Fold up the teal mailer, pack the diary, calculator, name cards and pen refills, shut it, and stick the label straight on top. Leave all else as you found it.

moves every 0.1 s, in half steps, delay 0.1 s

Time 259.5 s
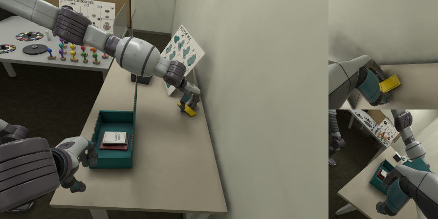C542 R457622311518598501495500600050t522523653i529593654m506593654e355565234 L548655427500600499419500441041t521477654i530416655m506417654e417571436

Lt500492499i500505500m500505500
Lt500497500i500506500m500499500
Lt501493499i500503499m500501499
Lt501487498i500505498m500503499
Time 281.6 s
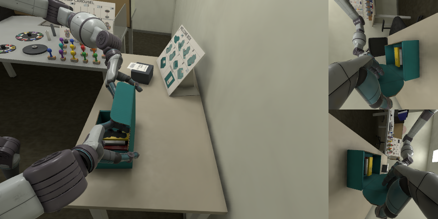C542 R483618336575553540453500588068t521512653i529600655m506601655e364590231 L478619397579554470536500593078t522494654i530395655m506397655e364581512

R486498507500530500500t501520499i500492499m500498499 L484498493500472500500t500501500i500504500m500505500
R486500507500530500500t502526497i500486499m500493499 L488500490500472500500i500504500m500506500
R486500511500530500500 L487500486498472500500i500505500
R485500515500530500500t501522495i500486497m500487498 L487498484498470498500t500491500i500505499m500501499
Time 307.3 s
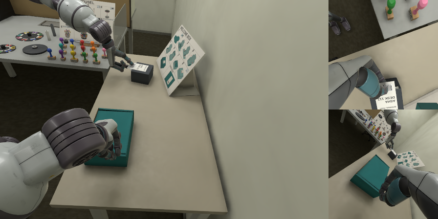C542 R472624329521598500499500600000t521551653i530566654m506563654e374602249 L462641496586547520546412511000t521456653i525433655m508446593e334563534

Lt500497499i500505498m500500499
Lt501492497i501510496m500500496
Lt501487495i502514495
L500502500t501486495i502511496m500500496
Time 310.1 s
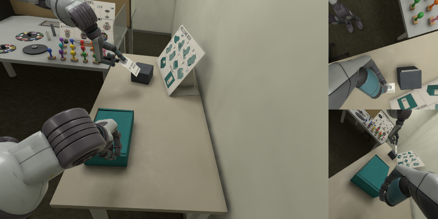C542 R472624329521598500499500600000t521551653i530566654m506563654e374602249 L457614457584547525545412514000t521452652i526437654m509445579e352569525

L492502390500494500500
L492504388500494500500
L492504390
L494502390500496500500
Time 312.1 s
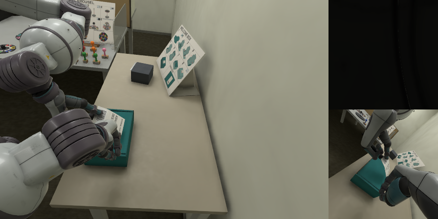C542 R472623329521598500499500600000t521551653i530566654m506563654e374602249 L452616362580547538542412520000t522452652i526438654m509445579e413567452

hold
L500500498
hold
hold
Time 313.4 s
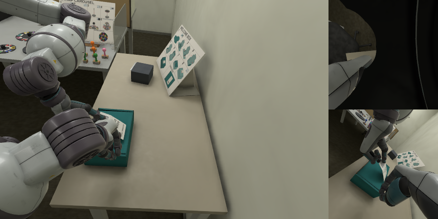C542 R472624329521598500499500600000t521551653i530566654m506563654e374602249 L453623362579550537541414529000t522452652i526438654m509445579e411572456

hold
hold
hold
hold
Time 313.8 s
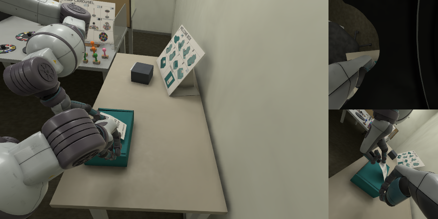C542 R472624329521598500499500600000t521551653i530566654m506563654e374602249 L453623362579550536541414529000t522452652i526438654m509445579e411572456

L498500502
hold
hold
hold
R501502538 L498512500t504487496i501509497
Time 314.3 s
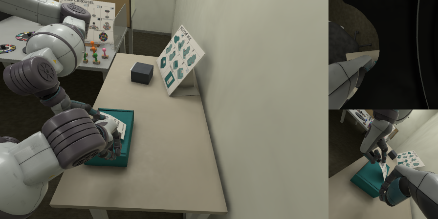C542 R472624329521598500499500600000t521551653i530566654m506563654e374602249 L453623363579550536541414529000t522452652i526438654m509445579e411572456

R503506576 L496524500
R504508600t501503500 L494528502
R506508596 L494520502
R505508582 L494516500
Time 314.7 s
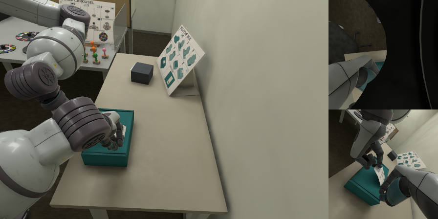C542 R472625341521598500499500600000t521551653i530566654m506563654e378604256 L452627363579550536541414529000t522452652i525437655m509445579e410574456

R503510566i500497499 L492516498
R500512550 L492518498
R500516542 L492516498
R499516538 L494516500
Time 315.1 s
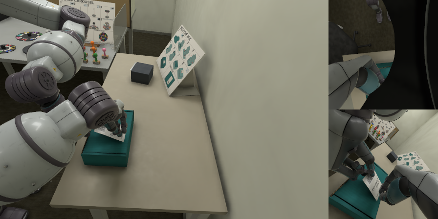C542 R473627356521598500500500600000t521551653i530566654m506563654e382607265 L451630363579550536541413529000t522452652i525437655m509445579e409576456

R499518536 L494514500
R501522522 L496510502
R500526510
R500524500
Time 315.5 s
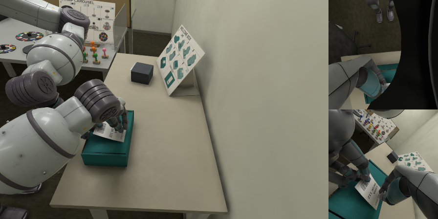C542 R473631363521598500499500600000t521551653i530566654m506563654e383609269 L450633363579550536541414529000t522452652i525437655m509445579e409577456

R498522498
R500518498
R500512500
R500508500
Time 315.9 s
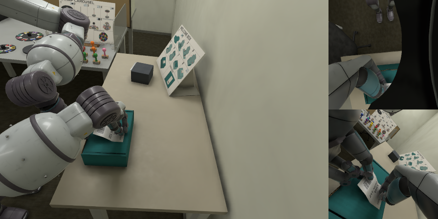C542 R473635363521598501499499600000t521551653i530566654m506563654e381610269 L450633363579550536541414529000t522452652i525437655m509445579e409577456

hold
Rt500502499i500499500
hold
hold
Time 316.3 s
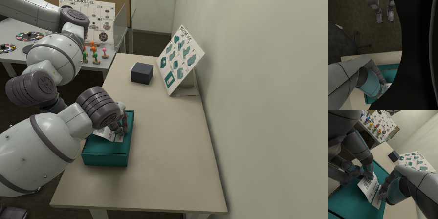C542 R472635363521598501499499600000t521551653i530565654m506563654e381610269 L450633363579550536541414529000t522452652i525437655m509445579e409577456

Lt504488496
Lt502494498i501505498
Lt500501500i500499500
hold
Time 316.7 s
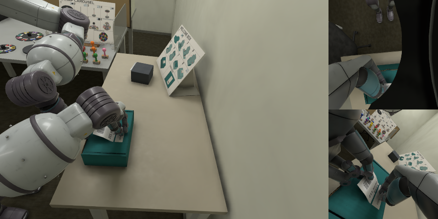C542 R472635363521598501499499600000t521550653i530565654m506563654e381610269 L450633363579550536541414529000t521452652i525437655m509445579e409577456

Lt500501500i500499500
Lt500501500i500499500
Rt500502499 Lt500502500i499498500
Lt500505500i499493500m500500502
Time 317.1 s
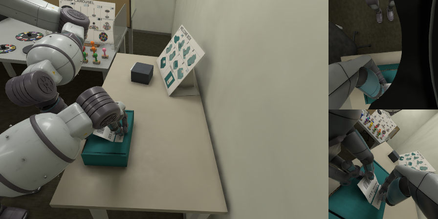C542 R472635363521598501499499600000t521550653i530565654m506563654e381610269 L450633363579550536541414529000t521454653i525435655m509445579e409577456

Lt500509500i498485499m500501507
Li498484499m500502509
Lt500504501i498486500m500500506
Lt500500501m500500503
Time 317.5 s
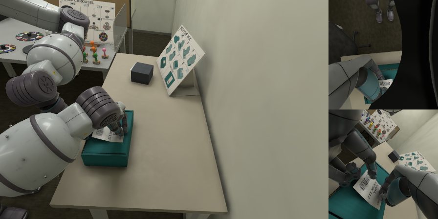C542 R472635363521598501499499600000t521550653i530564654m506563654e381610269 L450633363579550536541413529009t521462653i523420654m509446586e409577456

L500500498m499500503
Li500500501m499500503
Li500501501m500500503
Li500503501m500500503
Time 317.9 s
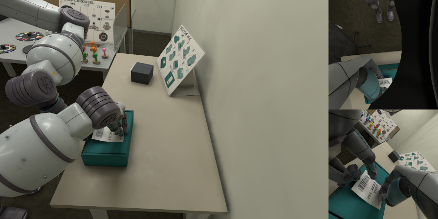C542 R472635363521598501499499600000t520550653i530564654m506563654e381610269 L450633363579550536541413529010t521462654i523416655m508446590e409577456

Rt500502499 Li500504500
Li500504500
Ri501501500 Li500504499m500499501
Li500504499
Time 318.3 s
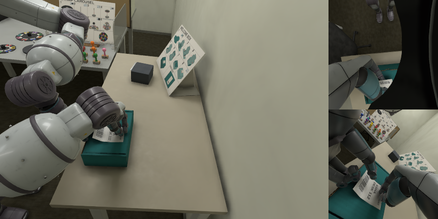C542 R472635363521598501499499600000t520550653i530564654m506563654e381610269 L450633362579550536541414529009t521462654i523419655m509446592e409577456

Li500504499
hold
Li500503500
Rt501502499
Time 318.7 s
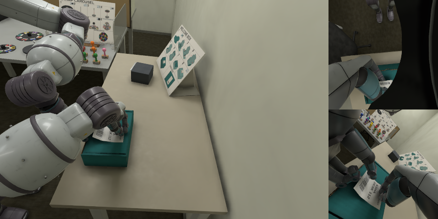C542 R473635363521598501499499600000t520550652i531565654m506563654e381610269 L450633363579550536541414529007t521462654i524423654m509445593e409577456

L500500500
Ri499500500 L490498500
L478496501
L470496501i500499500
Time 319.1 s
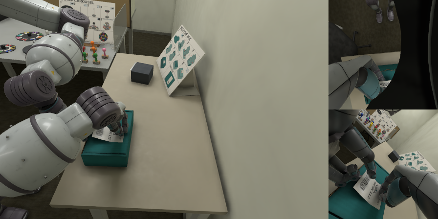C542 R472635363521598501499499600000t521550652i530564654m506563654e381610269 L448633363579550536541414529007t521462654i524424655m509445593e409577456

L464492499t500501500i500498500
R502510500 L448476500t500502500i499496500
R502512500 L432458507500498502500t500501500i500499500
R492498498 L437450528498494506500t500504500i499496500e501474524
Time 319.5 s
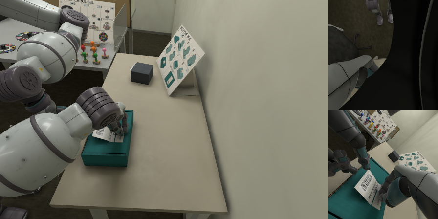C542 R472635363521598501499499600000t521549652i530564653m506563654e381610269 L439629363579550536541414529009t521463654i523421655m509445593e408578457

R482482499 L456456556498488512500t501501500i500499500e504448546
R464480501 L477460581499480516500t500504500i499496500e505424568
R452492502 L486466595499476520500t500501500i500499500e495428580
R458508500 L490464600499476522500t500504500i500496500e479448587
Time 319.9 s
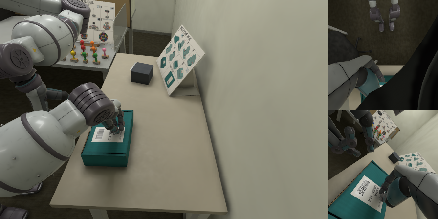C542 R467633363521598501500499600000t521550652i530565654m506563654e380610267 L430620375571556542545417534013t521466654i523419655m509445593e408569465

R476514499 L490466594497476520500t500506500i499494500e467468583
R490522500 L494480560499484514500t500509500i498491500
R496522502t501503500i500499500 L501494524t500508500i498491500
R494498500 L502502502i499494500
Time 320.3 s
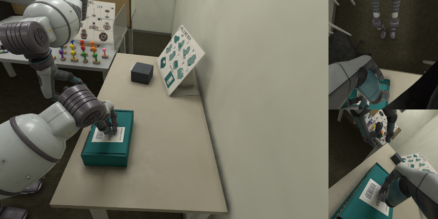C542 R462636363521598501500500600000t521550652i530565654m506563654e376612265 L427615390559564549549424541025t521473654i522411655m509445593e403561481

R482480497
R466478499i500499500
R452488502
R458508502
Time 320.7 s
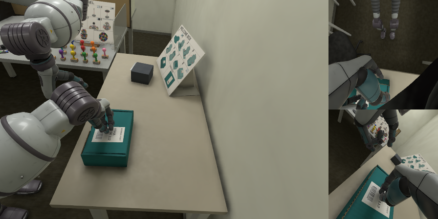C542 R458633363521598501500499600000t521550653i530566655m506563654e374612263 L427615390559564549549423541030t521476654i521407655m509445593e403561481

R476518499i500498499
R492522500
R500522500
R500516502
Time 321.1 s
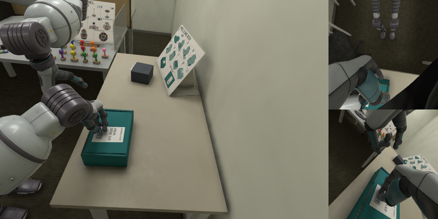C542 R453636363521598501500500600000t521550653i530565654m506563654e370614261 L427615390559564549549423541030t521476654i521407655m509445593e403561481

Rm500499499
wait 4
L502500500
hold
Rt500502499
Ri501500500 L502500500
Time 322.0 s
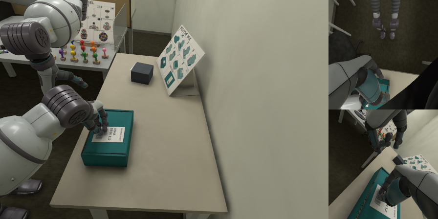C542 R453636363521598501500499600000t520550653i530564654m506563654e370615261 L427615390559564549549423541030t521476654i521407655m509445593e403561481

hold
R500506498 L502500504500498500500i500501500
R502476494 L499498528496494502500t500503500i500498500
R503444486 L498494556492490506500t501500500i500501500
R511434464t500499500i500502501m500502501 L497490574490488508500t501503500i500497500
R516452439t500498501i500503501m500504501 L495492576490488508500t500501500i500500499
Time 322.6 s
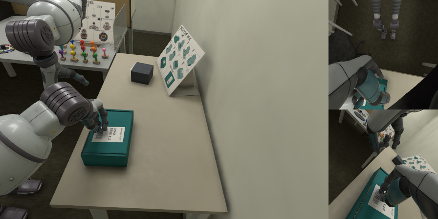C542 R454631361521598501500499600000t521550652i531565654m506563654e372613260 L427615395555567550549425545032t521478654i522406655m509445593e400561487

R521468419t500493501i500507501m500508501 L495492574492488508500t500504500i500496500
R525472411t501497501i499503500m500504500 L497492572492488508500t500501500i500499500
R527474409t501495500i499504500m500506500 L499492572492488508500t500504500i500496500
R525474411t501499500i499501500m500502500 L497494574490488510500t500501500i500499500
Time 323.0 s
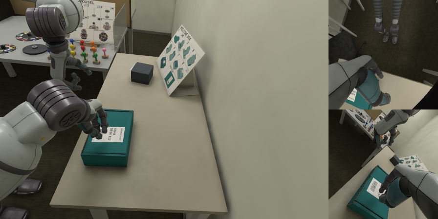C542 R458622347521598501499499600004t521545653i531571655m506569655e371607252 L425613411547573550549431554035t521480654i522404655m509445593e388559502

R525474413t500497500i500504500m500505500 L495492576490488510500t500504500i500496500e440478562
R525474413t500499500i500501500m500501500 L495494576492488508500t500501500i500499500e438476560
R525474411t500496500i500504500m500504500 L497492574492488508500t500504500i500496500
R523476417t500493500i500506500m500506500 L499494568492488508500t500507500i500494500
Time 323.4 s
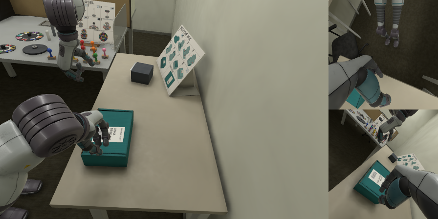C542 R463617329521598501499499600010t521543653i530573655m506573655e369601244 L424612426538579548548438562040t521483654i522401655m509445593e375555515

R514486445t500491500i500509500m500510500 L498496544
Rt500489500i500511500m500511500 L501498518498496502500
R502500498t500489500i500511500m500511500
Rt500489500i500511500m500511500
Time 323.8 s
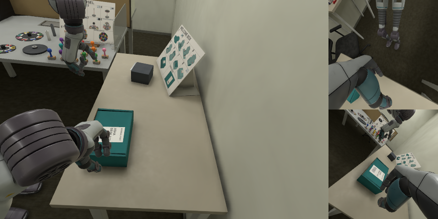C542 R466613318521598501499499600029t521534653i530582655m506583655e368597239 L423611436533582547547443567049t521489654i522395655m509445593e367553521

Rt500489500i500511500m500511500
Rt500490500i500510500m500510500
L498500498
hold
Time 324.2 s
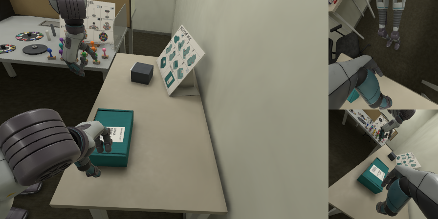C542 R466614318521598500499500600056t521520653i530596655m506597655e369597239 L423611436532582547547443567049t521490654i522395655m509445593e367553521

hold
hold
hold
hold
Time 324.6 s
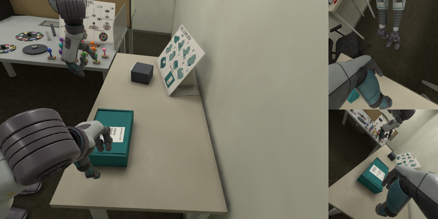C542 R466614318521598500499500600062t521517653i530599655m506600655e369597239 L423611435532582547547443567049t521490654i522395655m509445593e367553521

hold
hold
hold
hold
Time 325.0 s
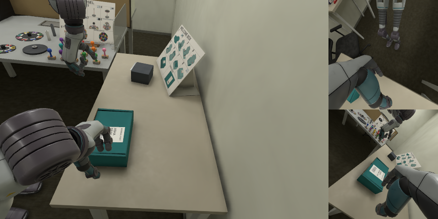C542 R466614318521598500499500600062t521517653i530599655m506600655e369597239 L423611435532582547547443567049t521490654i522395655m509445593e367553521

done
